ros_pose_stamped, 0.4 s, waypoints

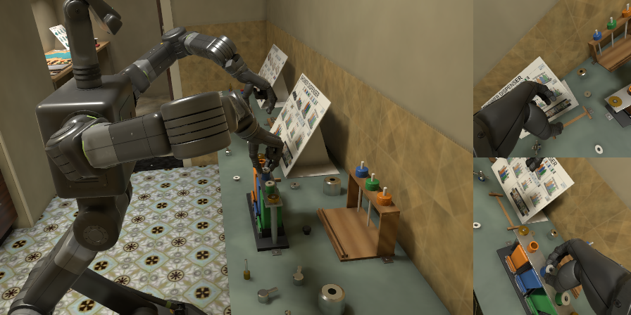R 438 -48 991, 0 0 -100, 87 49 0, 15, tips 14 31 124, 23 59 125, 6 63 125, -10 43 56, -22 42 51. L 460 199 1073, 0 0 -100, -100 1 0, 47, tips 15 -16 124, 24 -78 126, 6 -77 126, -10 -40 66, -22 -39 60. Base. Camera 315 -964 1470, 5 90 -43, 99 -8 -7
right_pose: {position: {x: 0.4383, y: -0.0481, z: 0.9912}, orientation: {x: 0.503, y: 0.864, z: -0.002, w: 0.001}}
right_gripper: {position: 0.0154}
right_thumb: {thumb_x: 0.0144, thumb_y: 0.0306, thumb_z: 0.1238}
right_index: {index_x: 0.0235, index_y: 0.0593, index_z: 0.1252}
right_middle: {middle_x: 0.0063, middle_y: 0.0627, middle_z: 0.1250}
right_ring: {ring_x: -0.0099, ring_y: 0.0429, ring_z: 0.0556}
right_little: {little_x: -0.0217, little_y: 0.0417, little_z: 0.0507}
left_pose: {position: {x: 0.4603, y: 0.1993, z: 1.0732}, orientation: {x: -0.704, y: 0.710, z: 0.000, w: 0.001}}
left_gripper: {position: 0.0467}
left_thumb: {thumb_x: 0.0150, thumb_y: -0.0159, thumb_z: 0.1243}
left_index: {index_x: 0.0240, index_y: -0.0779, index_z: 0.1257}
left_middle: {middle_x: 0.0059, middle_y: -0.0774, middle_z: 0.1256}
left_ring: {ring_x: -0.0100, ring_y: -0.0405, ring_z: 0.0662}
left_little: {little_x: -0.0216, little_y: -0.0389, little_z: 0.0595}
base: {forward: 0.0000, left: 0.0000, turn_left: 0.000}

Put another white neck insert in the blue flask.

right_pose: {position: {x: 0.4386, y: -0.0480, z: 0.9892}, orientation: {x: 0.501, y: 0.865, z: 0.002, w: -0.002}}
right_gripper: {position: 0.0187}
right_thumb: {thumb_x: 0.0144, thumb_y: 0.0295, thumb_z: 0.1238}
right_index: {index_x: 0.0238, index_y: 0.0618, index_z: 0.1249}
right_middle: {middle_x: 0.0064, middle_y: 0.0650, middle_z: 0.1251}
right_ring: {ring_x: -0.0102, ring_y: 0.0424, ring_z: 0.0558}
right_little: {little_x: -0.0213, little_y: 0.0417, little_z: 0.0507}
left_pose: {position: {x: 0.4603, y: 0.1991, z: 1.0732}, orientation: {x: -0.704, y: 0.710, z: 0.000, w: 0.001}}
left_gripper: {position: 0.0464}
left_thumb: {thumb_x: 0.0151, thumb_y: -0.0159, thumb_z: 0.1243}
left_index: {index_x: 0.0239, index_y: -0.0781, index_z: 0.1258}
left_ring: {ring_x: -0.0101, ring_y: -0.0405, ring_z: 0.0655}
left_little: {little_x: -0.0210, little_y: -0.0391, little_z: 0.0589}
base: {forward: 0.0000, left: 0.0002, turn_left: 0.001}
